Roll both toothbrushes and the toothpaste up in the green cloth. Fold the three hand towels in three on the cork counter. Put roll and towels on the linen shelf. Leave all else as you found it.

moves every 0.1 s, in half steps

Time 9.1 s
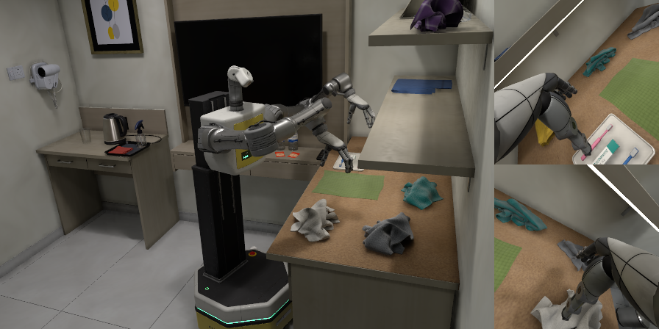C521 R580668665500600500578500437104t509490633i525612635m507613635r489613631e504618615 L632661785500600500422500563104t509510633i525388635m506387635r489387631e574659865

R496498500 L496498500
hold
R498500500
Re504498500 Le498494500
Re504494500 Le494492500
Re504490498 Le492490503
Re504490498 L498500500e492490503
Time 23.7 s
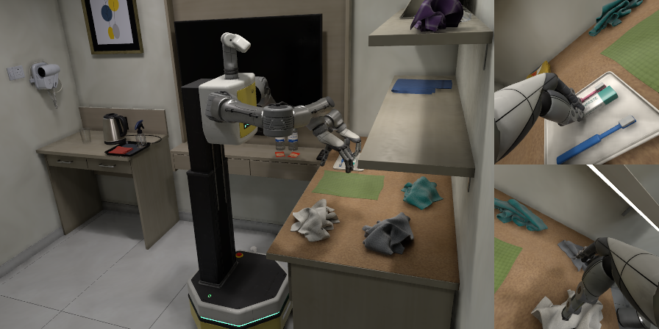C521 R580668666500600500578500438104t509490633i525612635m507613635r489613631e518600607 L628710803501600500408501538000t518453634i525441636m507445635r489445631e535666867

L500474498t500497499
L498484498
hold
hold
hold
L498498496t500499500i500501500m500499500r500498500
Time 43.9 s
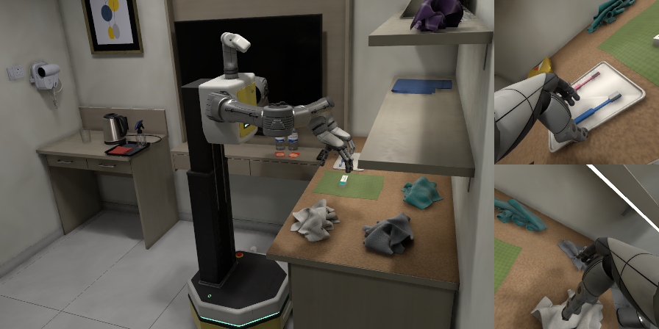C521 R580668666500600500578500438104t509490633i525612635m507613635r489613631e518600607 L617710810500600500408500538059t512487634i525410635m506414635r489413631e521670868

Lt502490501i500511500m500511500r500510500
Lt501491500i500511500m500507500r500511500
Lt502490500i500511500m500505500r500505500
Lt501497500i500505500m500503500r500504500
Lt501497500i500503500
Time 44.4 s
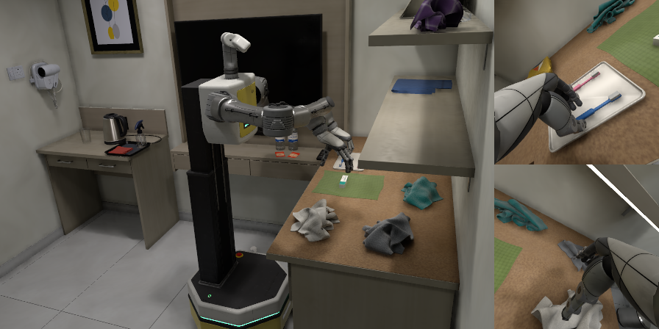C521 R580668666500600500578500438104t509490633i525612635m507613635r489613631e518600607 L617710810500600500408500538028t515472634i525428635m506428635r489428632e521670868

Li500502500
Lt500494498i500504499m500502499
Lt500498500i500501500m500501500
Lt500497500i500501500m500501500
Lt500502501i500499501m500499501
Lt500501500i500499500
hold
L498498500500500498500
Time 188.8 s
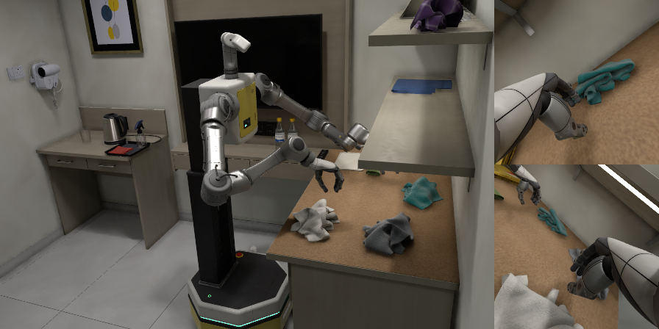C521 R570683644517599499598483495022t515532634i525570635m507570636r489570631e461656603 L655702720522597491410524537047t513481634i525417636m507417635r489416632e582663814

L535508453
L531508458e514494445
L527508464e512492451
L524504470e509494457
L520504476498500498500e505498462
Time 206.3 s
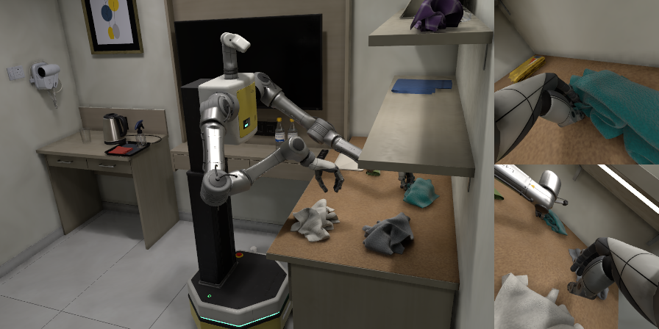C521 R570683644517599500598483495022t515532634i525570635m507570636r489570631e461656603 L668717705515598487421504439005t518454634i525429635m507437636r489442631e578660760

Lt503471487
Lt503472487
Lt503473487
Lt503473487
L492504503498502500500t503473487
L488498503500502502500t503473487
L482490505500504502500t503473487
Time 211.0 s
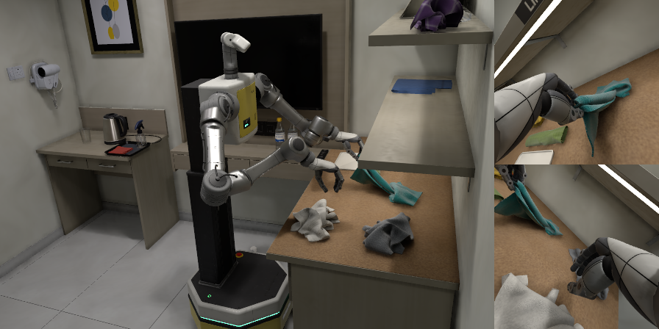C521 R570683644517599500598483496022t515532634i525570635m507570636r489570631e461656603 L614679717534594495406534506002t518451634i524429635m506437636r489440632e574674803

L469430510501518484500t503470485i499517494e521476516
L471426510499518484500t503471485e519476515
L473426510499516484500t503471485e521474512
L477426510499514484500t503471485
L479426510497514484500t503471485
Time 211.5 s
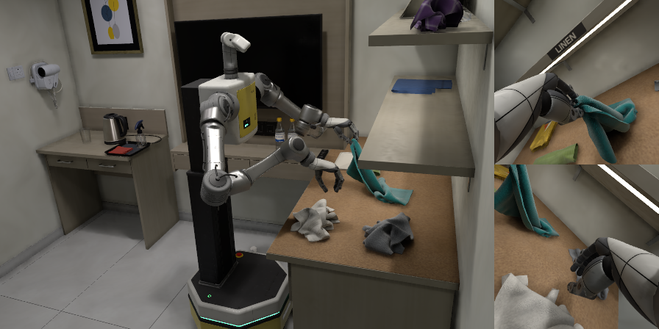C521 R570683644517599500598483496022t515532634i525570635m507570636r489570631e461656603 L607661719546588489414548520001t518451633i525430635m506437637r489440632e580667806

L481428509497512484500t503471485
L484428507497510484500t503471485e524470498
L488428505497508486500t503471485e528466496
L490428505495506486500t503471485e525466492
L490424505495506484500t503471485e515482483
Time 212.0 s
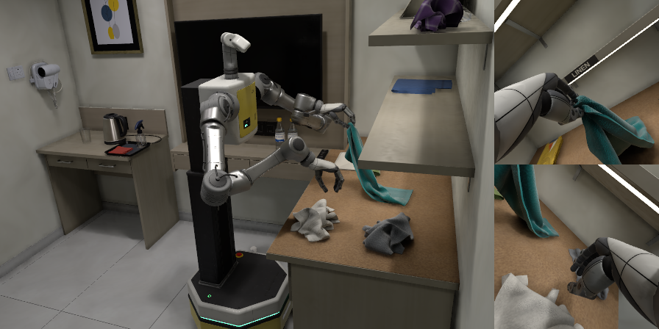C521 R570683644517599500598483496022t515532634i525570635m507570636r489570631e461656603 L604642720556581482423559525001t518450633i525429635m506437637r489440632e585660805

L492418505495504482500t503471485e504502470
L492414505493504482500t503471485e493514456
L492408505493504481500t503471485e488520447
L492408505493504481500t503472485e485522437
L492408505493504481500t503472485e483520427
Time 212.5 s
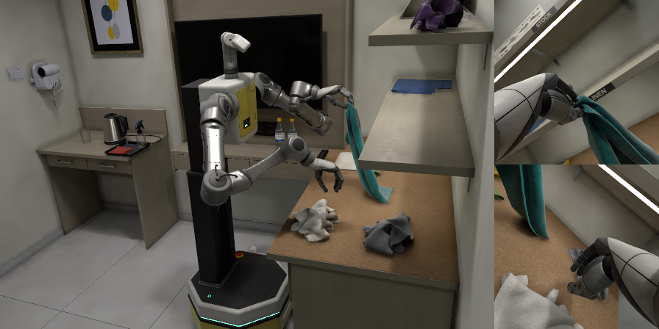C521 R570683644517599500598483496022t515532634i525570635m507570636r489570631e461656603 L603622720566572476433570525001t519450633i525429635m506436637r489440632e584662793

L492408505493504481500t503472485e482516421
L494410506493502481500t503472485e484508423
L494416506493502481500t503472485e487500429
L494424504495502482500t503472485e494490440
L494432504495500484500t503472485e507478461
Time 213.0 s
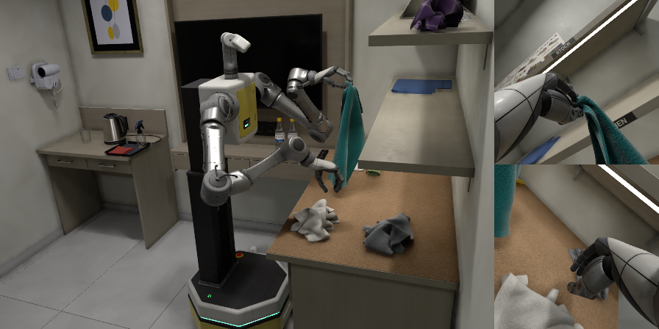C521 R570683644517599500598483495022t515532634i525570635m507570636r489570631e461656603 L602597720576558469446582522001t519450633i525429635m506436637r489440632e581663773

L496440504493500486500t503472485
L496450504495502488500t503472485
L498464504497502492500t503472485
L498476504498500494500t503472485
Lt503472485
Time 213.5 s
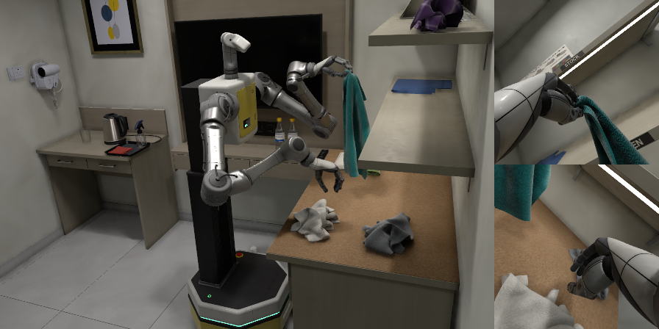C521 R570683644517599500598483496022t515532634i525570635m507570636r489570631e461656603 L602586720580551467453586520001t519450633i525429635m506436637r489440632e585656769

L496496504t503472485
Lt503472485
Lt503472485
Lt503472485
Lt503472485
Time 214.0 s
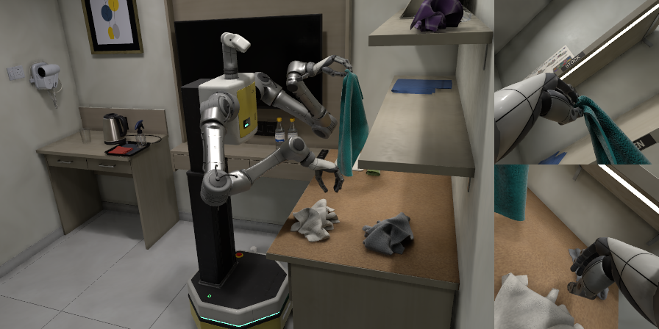C521 R570683644517599500598483496022t515532634i525570635m507570636r489570631e461656603 L602586720580550467454587519001t519450633i525429635m506436637r489440632e585656769

Lt503472485
Lt503472485
Lt503472485
Lt503472485
Lt503472485
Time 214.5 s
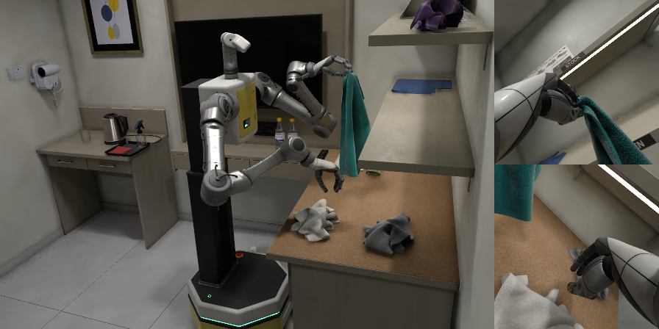C521 R570683644517599500598483496022t515532634i525570635m507570636r489570631e461656603 L602586720580550467454587519001t519450633i525429635m506436637r489440632e585656769

Lt503472485
Lt503472485
Lt503472485
Lt503472485
Lt503472485
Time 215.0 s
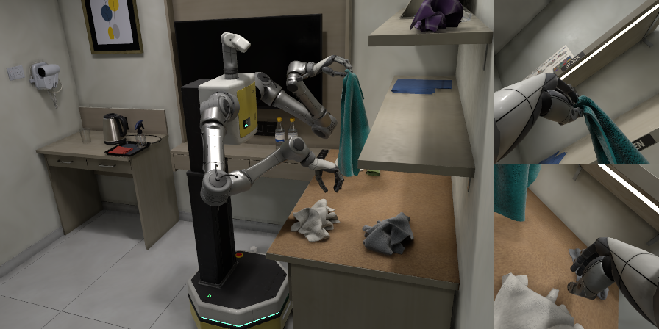C521 R570683644517599500598483496022t515532634i525570635m507570636r489570631e461656603 L602586720580550467454587519001t519450633i525429635m506436637r489440632e585656769

Lt503472485
Lt503472485
Lt503472485
Lt503472485
Lt503472485
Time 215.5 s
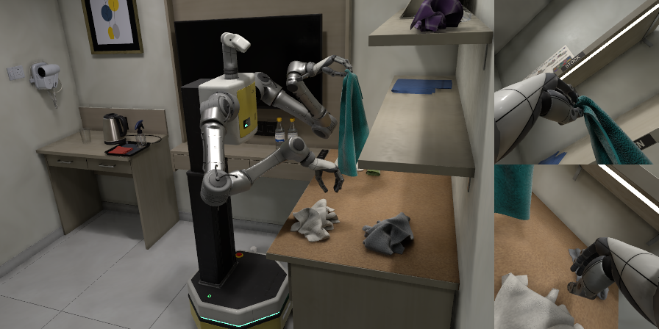C521 R570683644517599500598483496022t515532634i525570635m507570636r489570631e461656603 L602586720580550467454587519001t519450633i525429635m506436637r489440632e585656769

Lt503472485
Lt503472485
Lt503472485
Lt503472485
Lt503472485
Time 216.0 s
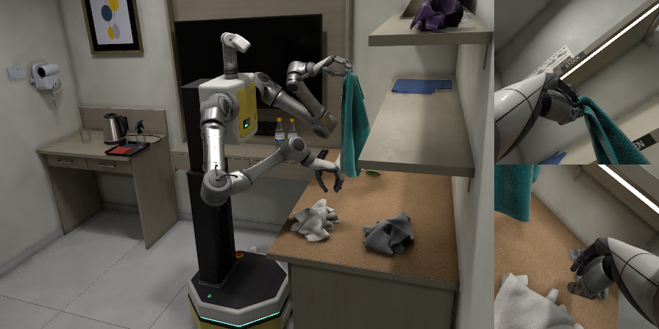C521 R570683644517599500598483496022t515532634i525570635m507570636r489570631e461656603 L602586720580550467454587519001t519450633i525429635m506436637r489440632e585656769

Lt503472485
Lt503472485
Lt503472485
Lt503472485
Lt503472485
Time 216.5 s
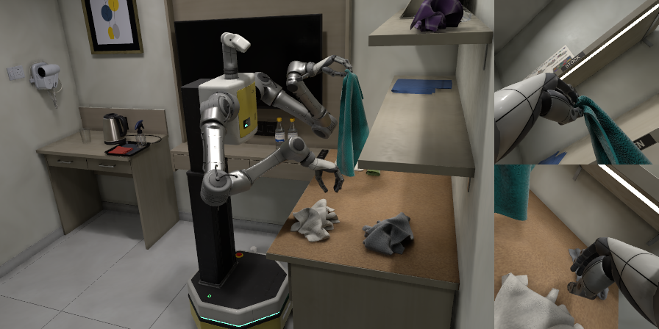C521 R570683644517599500598483496022t515532634i525570635m507570636r489570631e461656603 L602586720580550467454587519001t519450633i525429635m506436637r489440632e585656769

Lt503472485
Lt503472485
Lt503472485
Lt503472485
Lt503472485
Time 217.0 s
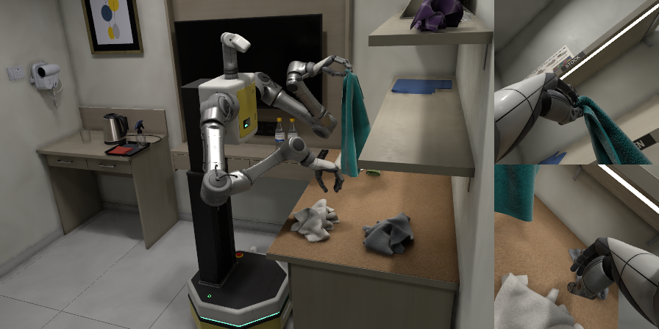C521 R570683644517599500598483496022t515532634i525570635m507570636r489570631e461656603 L602586720580550467454587519001t519450633i525429635m506436637r489440632e585656769

Lt503472485
Lt503472485
Lt503472485
Lt503472485
Lt503472485
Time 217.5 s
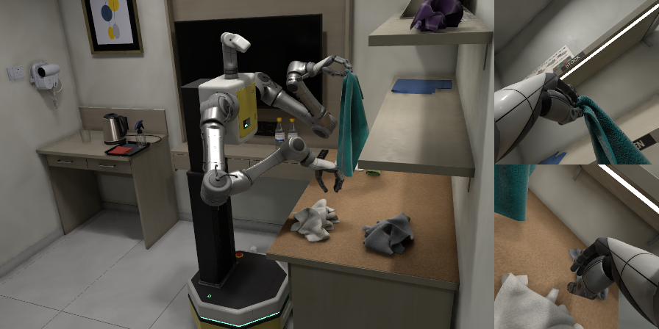C521 R570683644517599500598483496022t515532634i525570635m507570636r489570631e461656603 L602586720580550467454587519001t519450633i525429635m506436637r489440632e585656769

Lt503472485
Lt503472485
Lt503472485
Lt503472485
Lt503472485
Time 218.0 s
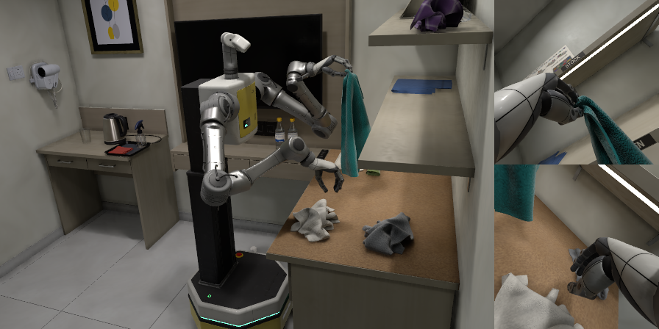C521 R570683644517599500598483496022t515532634i525570635m507570636r489570631e461656603 L602586720580550467454587519001t519450633i525429635m506436637r489440632e585656769

Lt503472485
Lt503472485
Lt503472485
Lt503472485
Lt503472485
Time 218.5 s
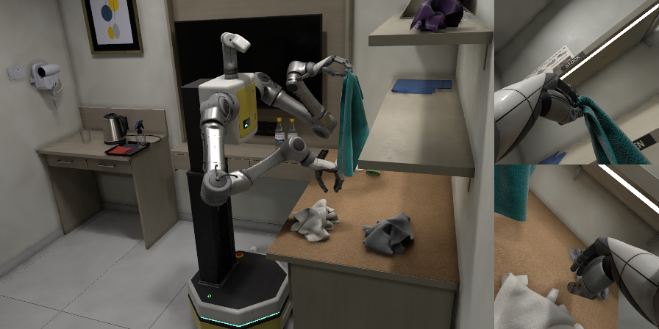C521 R570683644517599500598483496022t515532634i525570635m507570636r489570631e461656603 L602586720580550467454587519001t519450633i525429635m506436637r489440632e585656769

Lt503472485
Lt503472485
Lt503472485
Lt503472485
Lt503472485
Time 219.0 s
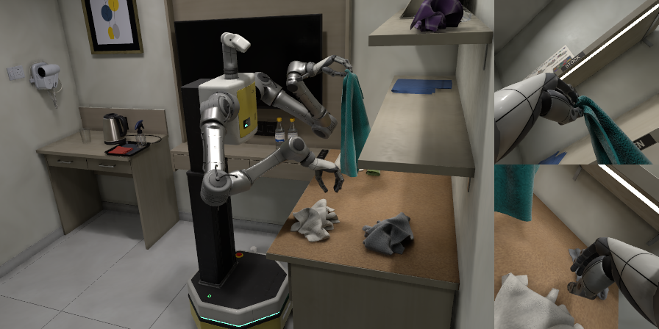C521 R570683644517599500598483496022t515532634i525570635m507570636r489570631e461656603 L602586720580550467454587519001t519450633i525429635m506436637r489440632e585656769

Lt503472485
Lt503472485
Lt503472485
Lt503472485
Lt503472485
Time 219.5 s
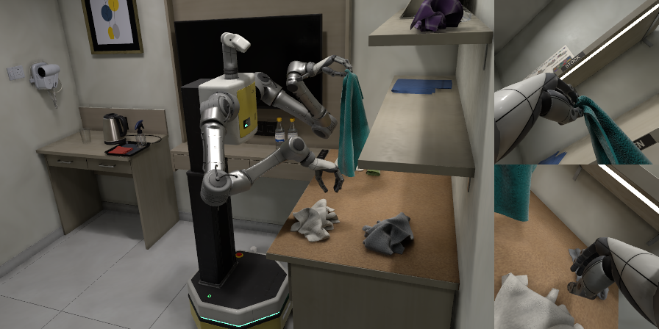C521 R570683644517599500598483496022t515532634i525570635m507570636r489570631e461656603 L602586720580550467454587519001t519450633i525429635m506436637r489440632e585656769

Lt503472485
Lt503472485
Lt503472485
Lt503472485
Lt503472485
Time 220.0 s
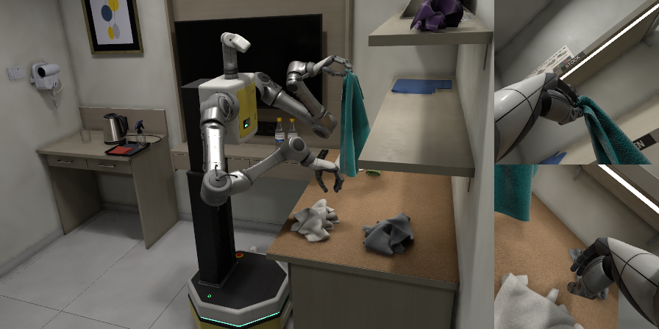C521 R570683644517599500598483496022t515532634i525570635m507570636r489570631e461656603 L602586720580550467454587519001t519450633i525429635m506436637r489440632e585656769

Lt503472485
Lt503472485
Lt503472485
Lt503472485
Lt503472485
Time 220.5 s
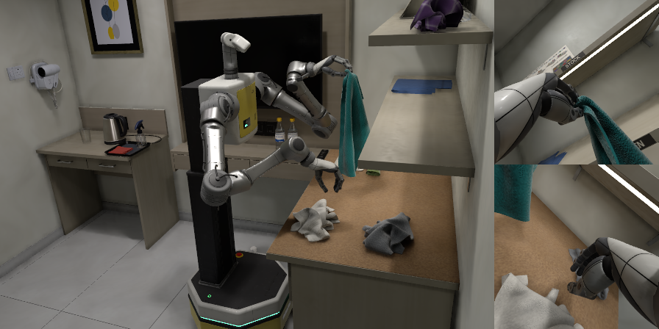C521 R570683644517599500598483496022t515532634i525570635m507570636r489570631e461656603 L602586720580550467454587519001t519450633i525429635m506436637r489440632e585656769

Lt503472485
Lt503472485
Lt503472485
Lt503472485
Lt503472485
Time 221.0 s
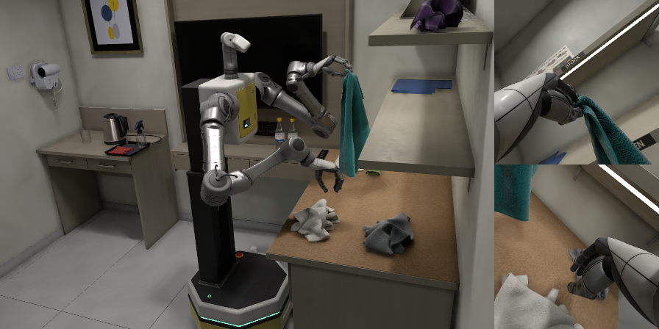C521 R570683644517599500598483496022t515532634i525570635m507570636r489570631e461656603 L602586720580550467454587519001t519450633i525429635m506436637r489440632e585656769

Lt503472485
Lt503472485
Lt503472485
Lt503472485
Lt503472485
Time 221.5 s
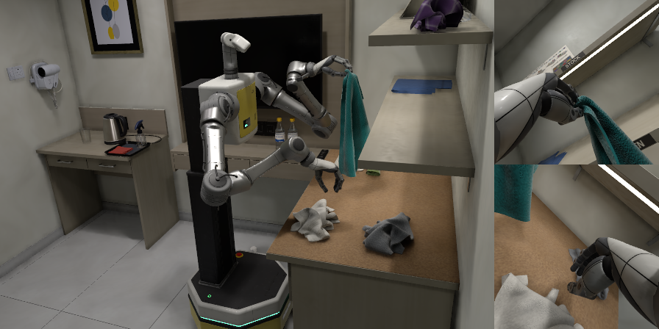C521 R570683644517599500598483496022t515532634i525570635m507570636r489570631e461656603 L602586720580550467454587519001t519450633i525429635m506436637r489440632e585656769

Lt503472485
Lt503472485
Lt503472485
Lt503472485
Lt503472485
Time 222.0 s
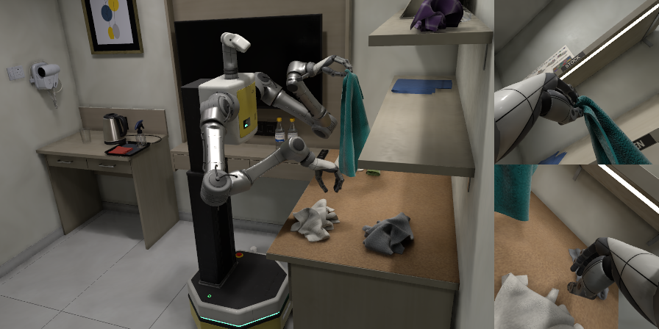C521 R570683644517599500598483496022t515532634i525570635m507570636r489570631e461656603 L602586720580550467454587519001t519450633i525429635m506436637r489440632e585656769

Lt503472485
Lt503472485
Lt503472485
Lt503472485
Lt503472485
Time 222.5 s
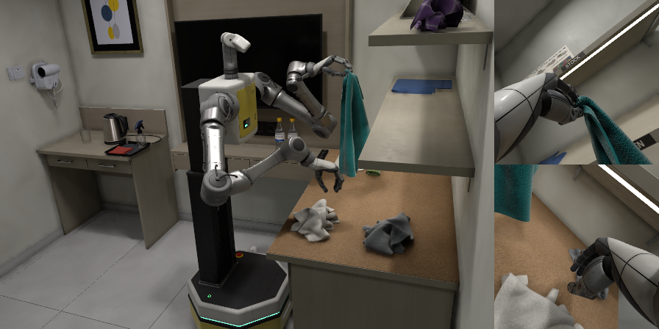C521 R570683644517599500598483496022t515532634i525570635m507570636r489570631e461656603 L602586720580550467454587519001t519450633i525429635m506436637r489440632e585656769

Lt503472485
Lt503472485
Lt503472485
Lt503472485
L498498502t503472485
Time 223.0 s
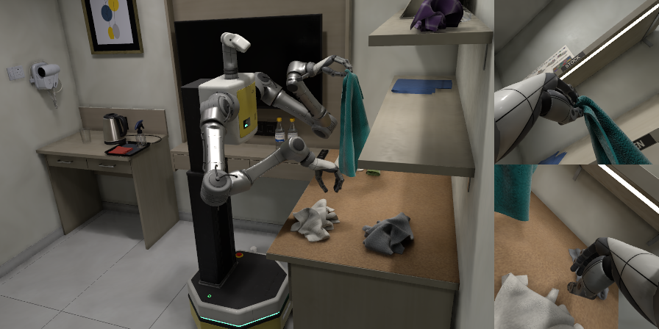C521 R570683644517599500598483496022t515532634i525570635m507570636r489570631e461656603 L602586720580550467454587519001t519450633i525429635m506436637r489440632e585656769

L498498498500502500500t503472485
L497498492500504500500t503472485
L495500484500506502500t503472485
L492502477500508504500t503472485
L492502473500510504500t503472485
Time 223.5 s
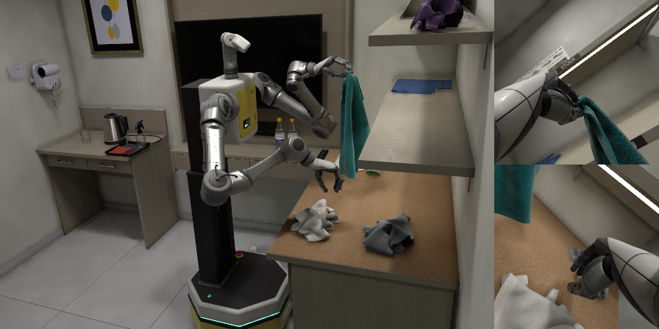C521 R570683644517599500598483496022t515532634i525570635m507570636r489570631e461656603 L601586716577552464453585522001t519450633i525429635m506436637r489440632e584656767

L492502471502512504500t503472485
L494502472502512504500t503472485
L494502476502512504500t503472485e500500498
L495504482502512506500t503472485e507496510
L495506490502512506500t503472485e509496515
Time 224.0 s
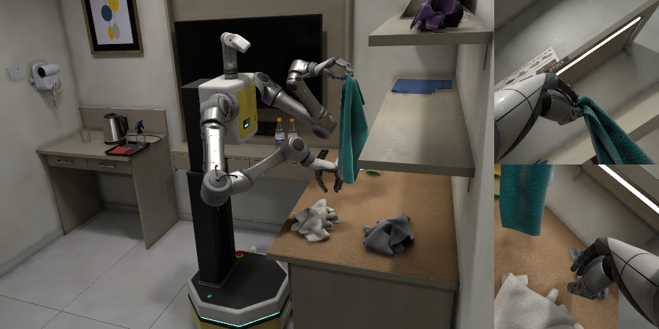C521 R570683644517599500598483496022t515532634i525570635m507570636r489570631e461656603 L600588709572556458452583529001t519450633i525429635m505436637r489440632e583655765

L500508500503512508500t503472485e503502516
L503512508505514508500t503472485
L503516516507514510500t503472485
L506524522507514512500t503472485
L510530525509516513500t502476488i499515495m500512494e485528513
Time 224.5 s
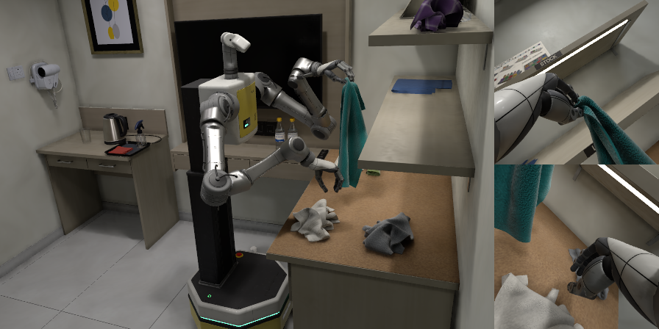C521 R570683644517599500598483496022t515532634i525570635m507570636r489570631e461656603 L600592710562564453449577538001t519450633i525429635m505437637r489440632e584657769

L512534529511516513500t501484493i499510497m501510496e455544465
L512538531513516515500t501486494i499509497m501509496e428548417
L512544531513516515500t502483493i499511497m500510496e423538411
L515548535515514515500t502479490i499513496m500511495e448524446
L517550541517512515500t503476489i499515496m500512495e479516490
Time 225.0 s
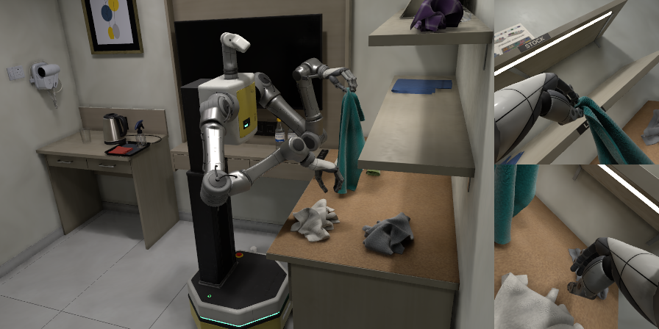C521 R570683644517599500598483495022t515532634i525570635m507570636r489570631e461656603 L604605718544577454447564556001t518451634i524429635m507437637r489440632e570667755

L519552545517512515500t503473486i499517495m500513494e507516536
L519552545517512513500t503471485i498518494e522520575
L517552545515510513500t503471485i498517494e526522600
L517550543515508513500t503471485e522518611
L517550541513506513500t503471485e516516613
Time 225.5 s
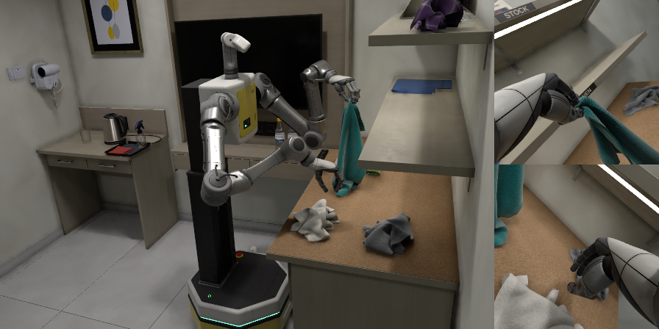C521 R570683644517599500598483496022t515532634i525570635m507570636r489570631e461656603 L608619729530588463446548569001t518451634i524430635m507437637r489440632e574672774

L517548541513506511500t503471485e510514614
L515548541511504509500t503472485e505510616
L515548541509502507500t503473486i499515495e497506617
L513548543509500507500t503471485i499516495e493502619
L514548547509500507500t503472485e487496619
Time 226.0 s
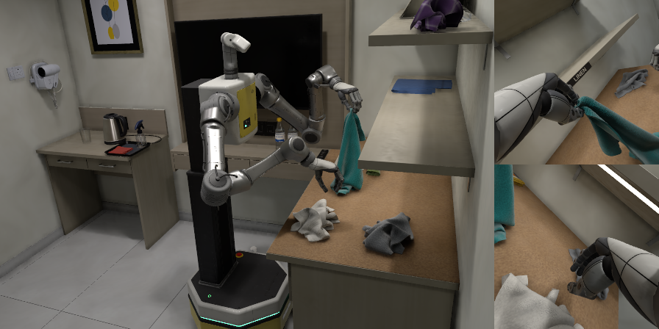C521 R570683644517599500598483496022t515532634i525570635m507570636r489570631e461656603 L612632739523593471444537574001t518451634i524430635m507437637r489440632e574674804

L514550549509500507500t503475488i499514496m499512495e481492616
L514552551509500507500t502478489i499512496m499511495e471498592
L512554553509500507500t501486494i500508498m499509496
L512552553509500507500t501488495i500507498m500508497
L512552553508500505500t501487495
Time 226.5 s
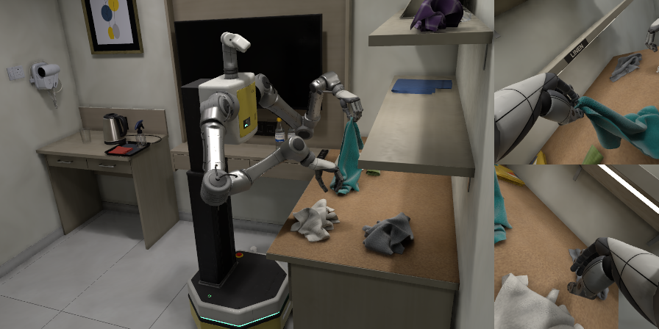C521 R570683644517599500598483496022t515532634i525570635m507570636r489570631e461656603 L615645751517596478442528576002t518452634i525430635m506437637r489440632e567675826

L512552553506500506500t501487495
L512550555506500506500t501487495
L510546553508500505500t501486495
L510546551508500505500t501486494
L512542549506498506500t501486494e472508524
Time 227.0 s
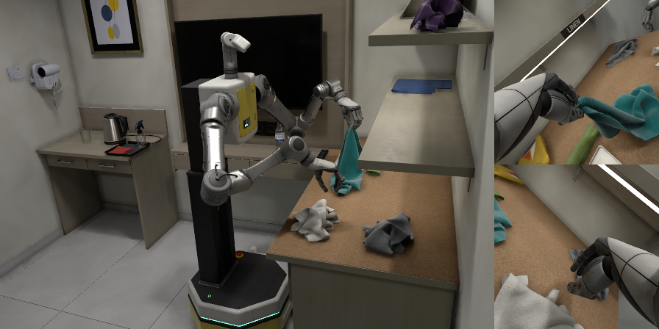C521 R570683644517599500598483496022t515532634i525570635m507570636r489570631e461656603 L619659766512598484441520578002t518452634i525430635m507437637r489440632e557677836

L512540547506498504500t501486494e473508520
L512540547506498504500t501486494e475506520
L512540551506498504500t501486495
L514538553506496506500t501486495
L514538553506492504500t501486495
